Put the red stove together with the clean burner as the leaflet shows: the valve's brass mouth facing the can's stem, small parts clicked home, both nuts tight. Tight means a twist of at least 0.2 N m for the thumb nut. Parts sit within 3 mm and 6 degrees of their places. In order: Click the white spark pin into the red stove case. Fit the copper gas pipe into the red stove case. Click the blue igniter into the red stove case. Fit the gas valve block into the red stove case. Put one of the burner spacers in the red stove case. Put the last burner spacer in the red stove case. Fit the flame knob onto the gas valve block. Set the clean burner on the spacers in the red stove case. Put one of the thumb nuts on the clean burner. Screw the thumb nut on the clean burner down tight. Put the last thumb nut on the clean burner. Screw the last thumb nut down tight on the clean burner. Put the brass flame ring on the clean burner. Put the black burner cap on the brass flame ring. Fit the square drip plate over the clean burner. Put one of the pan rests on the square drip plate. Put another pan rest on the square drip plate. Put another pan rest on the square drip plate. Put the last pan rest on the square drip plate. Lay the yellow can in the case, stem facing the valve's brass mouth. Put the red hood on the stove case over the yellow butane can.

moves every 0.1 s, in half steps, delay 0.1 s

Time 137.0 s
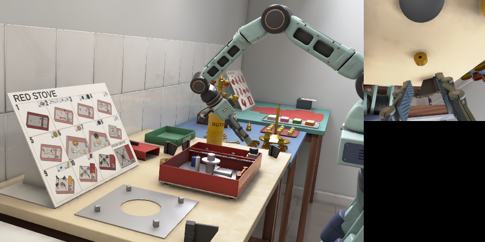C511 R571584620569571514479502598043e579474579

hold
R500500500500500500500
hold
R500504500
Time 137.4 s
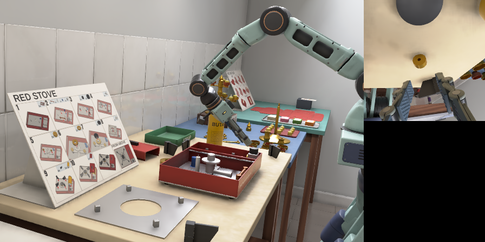C511 R571585620570570515479500598043e577475578

R500516500
R500530500499500498500
R500536500
R500534500
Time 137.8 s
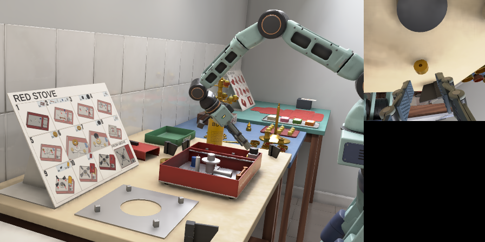C511 R571590620570569515479501598043e576478579

R499530498
R499526498
R500522500
R500516500
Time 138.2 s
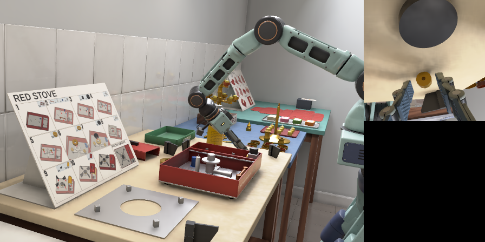C511 R571596620571569515479501598043e574483580

R500508500
hold
hold
R500500500500500500471
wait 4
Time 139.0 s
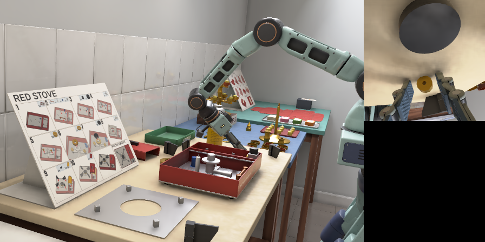C511 R571597620570569515479500598043e574484580

hold
hold
hold
hold
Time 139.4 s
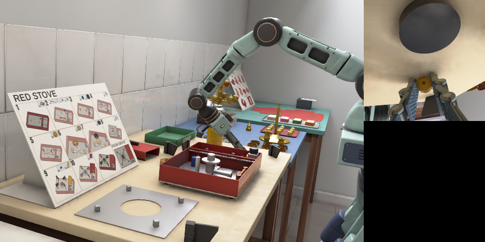C511 R571597620570569515479500598024e574484580

hold
R500492500499500503500
R500474500495498504500
R497454497486494509500
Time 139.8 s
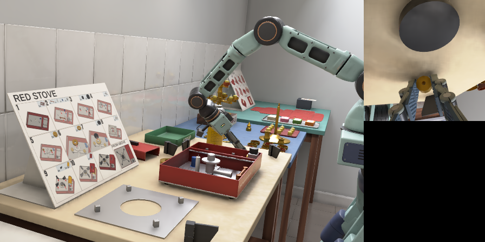C511 R571595620569571514478502598024e575481580

R494440487471490516500
R485432473459486524500
R476432453450482529500
R466438435448478534500
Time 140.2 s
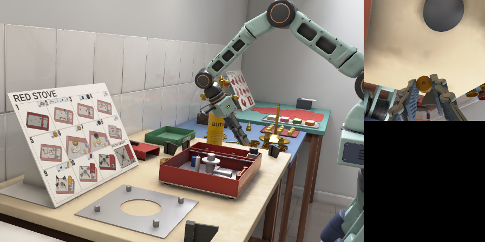C511 R568583616558582503468520593024e584469583

R459452425450476535500
R454466418451476537500
R453478414452474541500
R455484412455474544500
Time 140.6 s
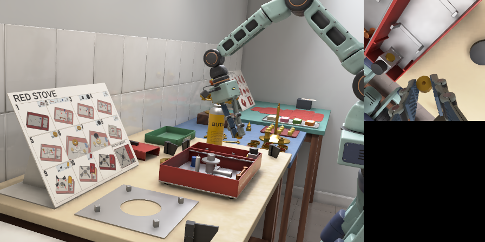C511 R558573597532592476441539571024e600455588

R451490409457474548500
R452498410459476549500
R452506410460476551500
R454516418465478549500
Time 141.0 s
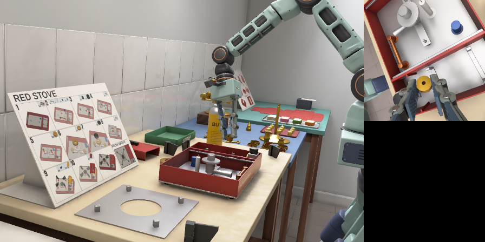C511 R548573577506588453417530546024e608453595

R459526425469480548500
R469532443474484542500
R479538463480488536500
R486538477484490528500
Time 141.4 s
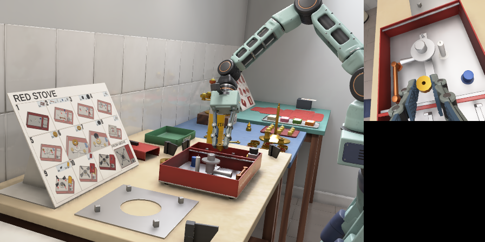C511 R541579565488577437405509530024e611463608

R492532488488494521500
R497522497494498513500
hold
R500502500501500502500
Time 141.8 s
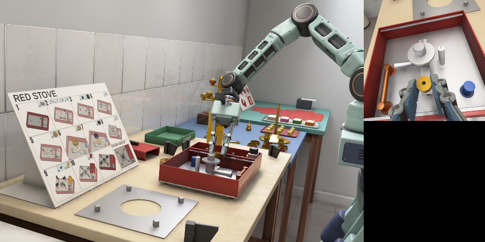C511 R540584563482571432404501527024e613470615

hold
hold
R501504496
R502508493
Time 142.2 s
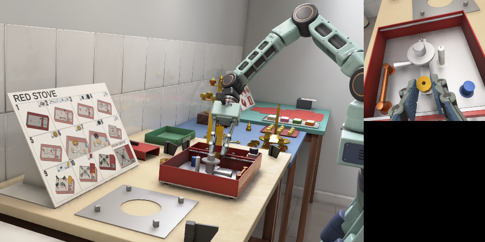C511 R540584563482572433404500527024e613470615

R502510493
R501508496
R499506496499500498500
R499506498
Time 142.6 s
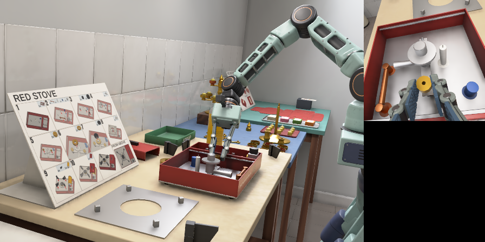C511 R540586562482572433404501527024e612471615

hold
hold
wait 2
R496502501498500501500
R496504501
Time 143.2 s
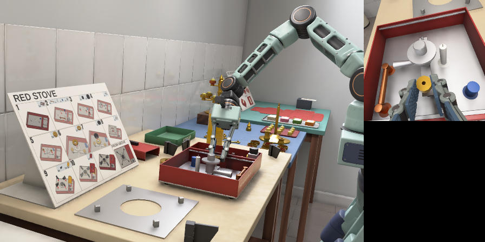C511 R540587562482572433404501527024e612472615

R498508501
R500508500
R500510500
R500500500500500500500
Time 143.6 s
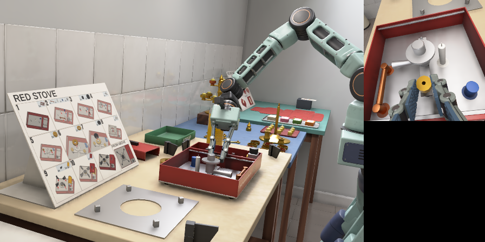C511 R540587562482571432404501527024e612473616

hold
hold
hold
hold
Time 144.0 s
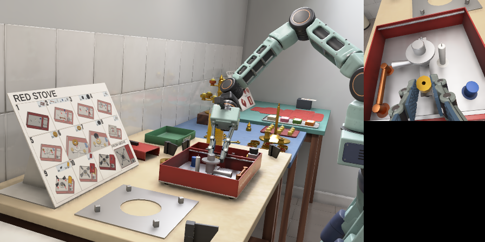C511 R540587562482571432404501527024e612473616

hold
R500498500
R500494500
hold
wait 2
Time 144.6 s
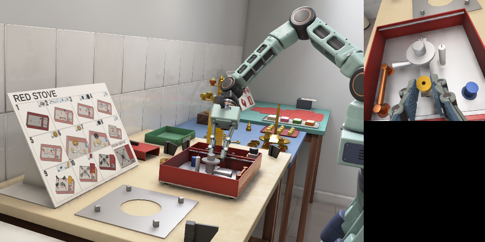C511 R540587562482571432404501527024e612473616

hold
R500500500499500498500
R498502501501500497500
R498506501
R500508500
R501510502
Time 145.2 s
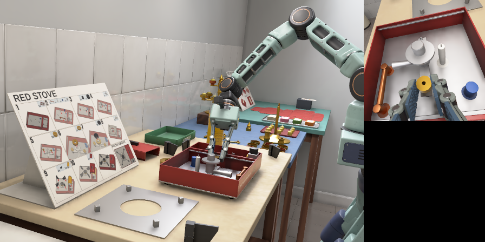C511 R539587562483571432404502527024e611473616

R501512502
R500500500
hold
hold
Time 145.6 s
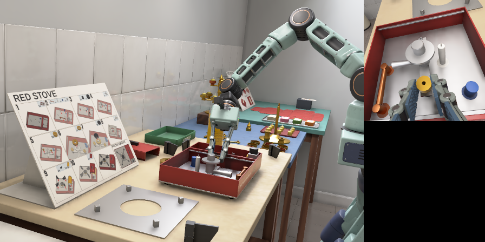C511 R539587562483571432404502527024e611473616

hold
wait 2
R500496500
R500494500
hold
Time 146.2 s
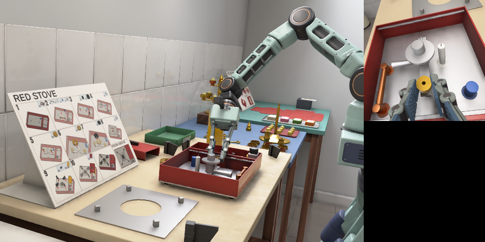C511 R539587562483571432404502527024e611472615

R500498500
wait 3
R503502501
R503504501498500501500
R500508500
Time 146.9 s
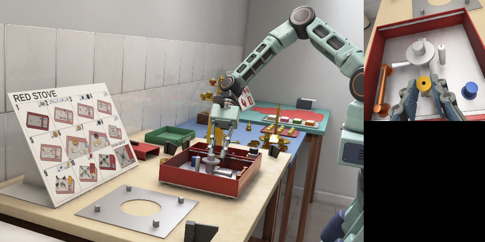C511 R540587562483571432404502527024e612473616

R498508501
R500510500
R500512500
R500500500
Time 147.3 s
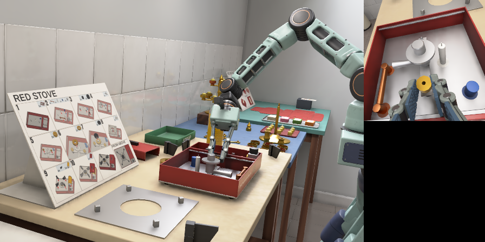C511 R540587562483570431404502526024e611474616

hold
hold
hold
hold
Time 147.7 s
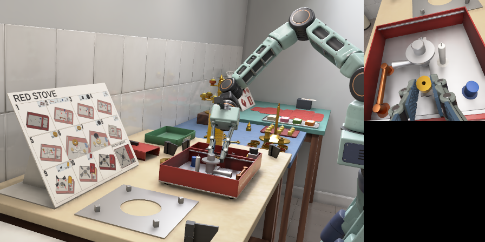C511 R540587562483571432404502527024e611473616

hold
hold
R500504500
hold
R500506500
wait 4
R498506501
hold
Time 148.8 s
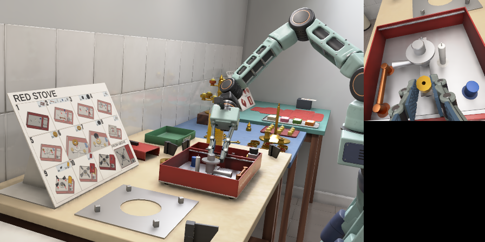C511 R540587562483570431404502526024e611474616

R501506502
R503506501
hold
R502506499502500499500
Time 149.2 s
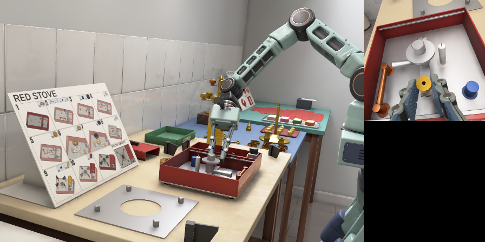C511 R540587562482570431404502527024e612474617

hold
R503506497
R501506497
R499506496
hold
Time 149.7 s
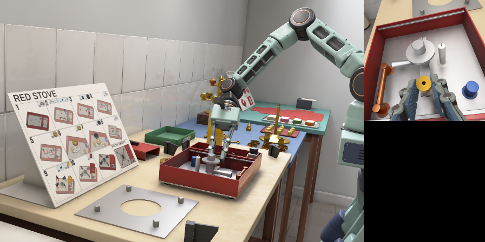C511 R540587562482571432404502527024e612473616

hold
R497504497
R495506497
R496506499
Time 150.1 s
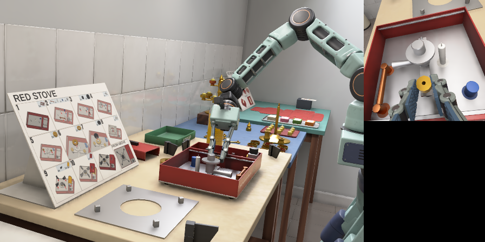C511 R539587562483571432404502526024e611473616

R499506503
R499506504
R500506506
R501506508
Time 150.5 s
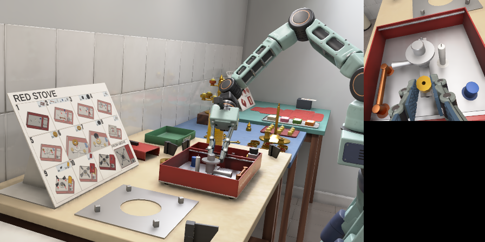C511 R539587562483570431404502526024e611474616

R502506508
R504506507
R505506503
R506506500
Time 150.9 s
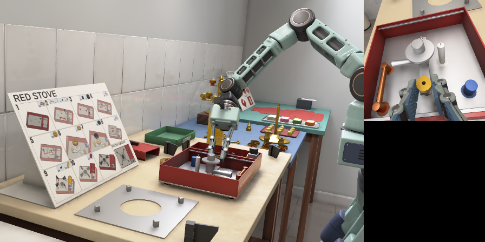C511 R540587563482570431404502527024e612474617

R505506496
R504506494
R506506492
R505506490
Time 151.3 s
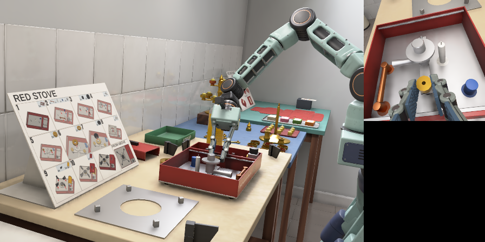C511 R540587562482571432404501527024e612473617

R501506489
R501502497
R502500499
R502504499500500500500
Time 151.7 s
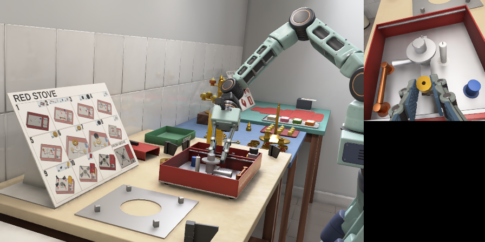C511 R540588562482571432404502527024e612474616

R502506499
R500506500
R500506500500500500500
R500506500
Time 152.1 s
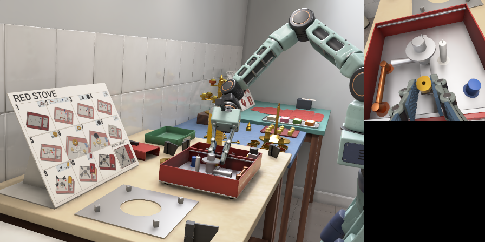C511 R540589562482571432404501527024e612474617

R502506499
R500508500
hold
R500510500
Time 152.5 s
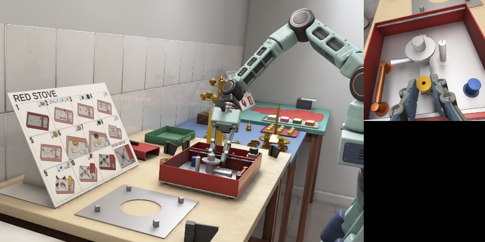C511 R540589562482571432404501527024e612475617

R500508500
hold
R500506500
hold
R500500500500500500500
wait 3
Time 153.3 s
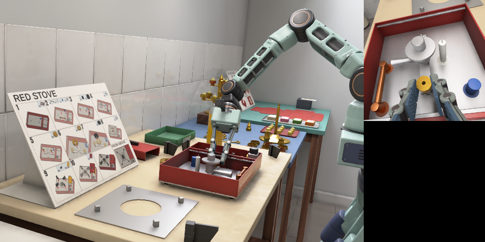C511 R540589562482571432404501527024e612475617

hold
R500498500500500500510
R499494498504500499500
R498492494527500491500
R499492490554500485500
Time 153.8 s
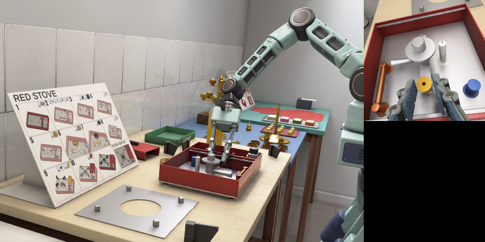C511 R540589562482573434404502527034e612474616

R496488487568500482500
R496486489568500482500e453412330
R496484489568500482500e463440340
R497486490565492485500e468468363
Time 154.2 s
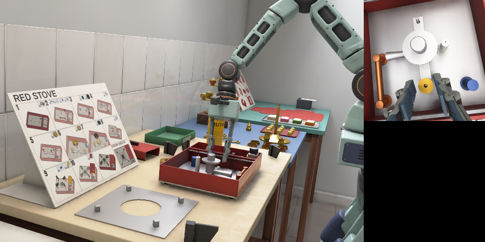C511 R540586559496598481404501528034e599450578

R494488494545454496500e480488426
R496494499519414500500
R500500506504394501500
R501502502500396500500
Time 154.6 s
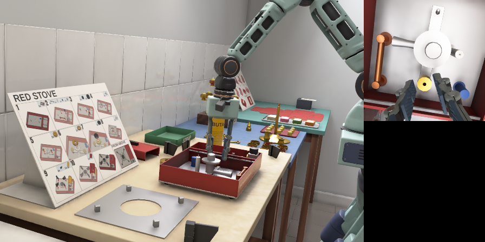C511 R539585559500600500403500474034e597450572

R499500498500436500500
R499500498500478500500
R499500498
R500500500
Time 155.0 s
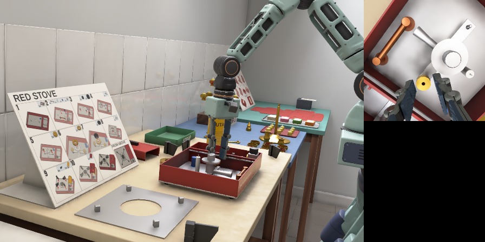C511 R539585559500600500415500447034e597451575

hold
R503502503500500500500
R503504503
R501510504
R501516502
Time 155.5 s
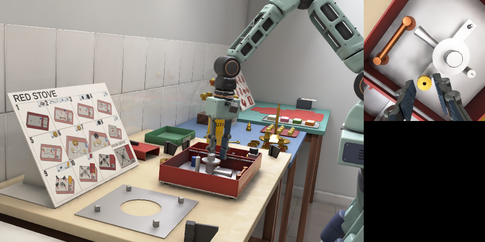C511 R540585559500600500415500447034e597451576

R500514500
R499510498
hold
hold
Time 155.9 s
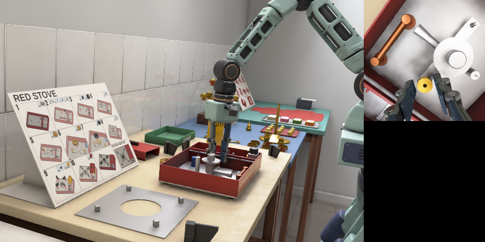C511 R540588559500600500415500448034e596452576

hold
R501500502500500500480
hold
R500500500
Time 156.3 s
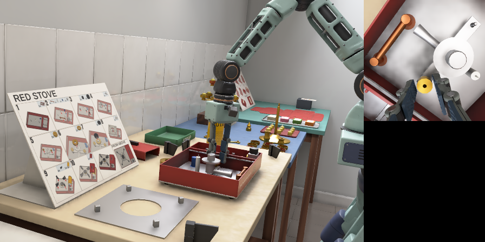C511 R540588559500600500415500447025e596452576

hold
R500500500500508500500
R500500500500550500500
R500500500500594500500
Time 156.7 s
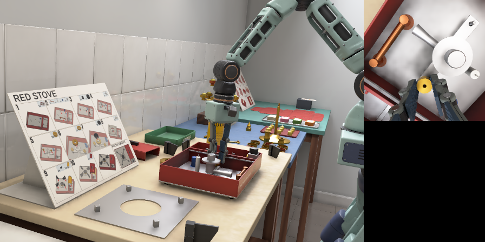C511 R540588559500600500407500462024e595452574

R502500499500612500500
R502500499500614500500
R502502499498618501500
R502502499498618501500
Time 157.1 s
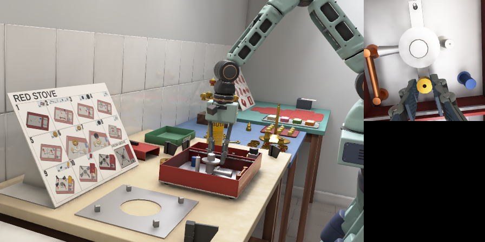C511 R539588559500600500411500545024e595450565

R502502499499620498500
R504502499499620498500
R504502499499618498500
R503502497497618499500
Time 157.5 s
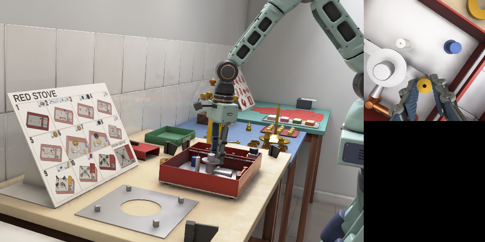C511 R539588560500600500480500598024e594449557

R505502496497616499500
R505502496497616499500
R505502496497618499500
R504502494497620499500
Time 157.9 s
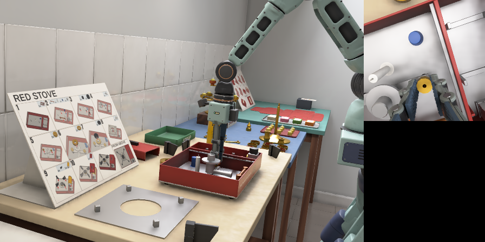C511 R539588560500600501554500584024e593449550

R504502494497618499500
R504502494497616499500
R504502494497618499500
R504504492497618499500
